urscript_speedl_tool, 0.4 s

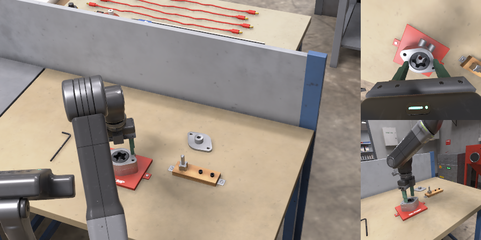R -258 1361 1364, 0 100 0, 98 0 18, 66. Base. Camera 1443, -3 67 74, 100 5 0

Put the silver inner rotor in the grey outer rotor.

speedl(in_tool([-0.044, 0.148, -0.082, 0.00, -0.01, 0.00]), a=5)
rq_move(189)
set_base([0.000, 0.000, 0.000])
